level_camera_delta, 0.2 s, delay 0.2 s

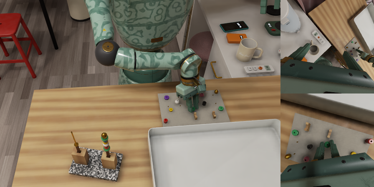R 215 848 628, 19 93 -31, -83 -1 -56, 20. L 529 594 940, 10 90 -42, -74 -22 -63, 110. Base. Camera 874, 0 77 64, 100 0 0

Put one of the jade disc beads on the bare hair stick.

R475447486500503500480 L500500500 B500500500
